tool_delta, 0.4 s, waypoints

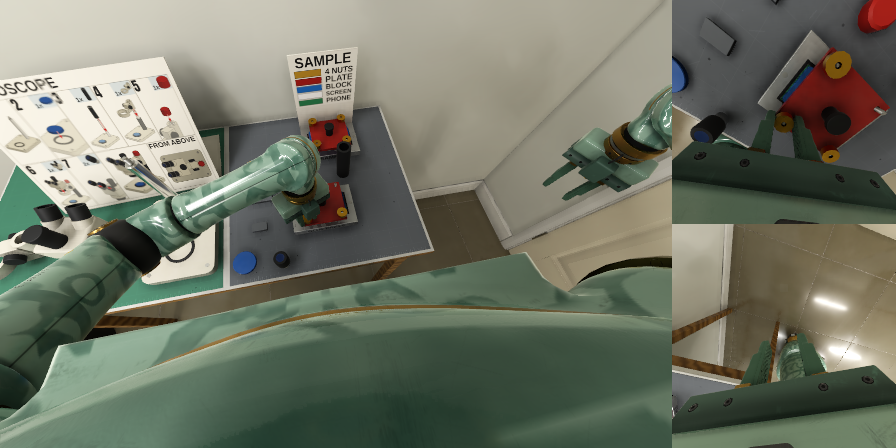R 497 436 280, 0 100 1, 65 1 -76, 37. L -72 515 243, 0 100 -1, 81 1 59, 25. Base. Camera 575, 0 92 40, 100 0 0

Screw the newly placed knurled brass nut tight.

R500500500 L499500500500500518515 B500500500
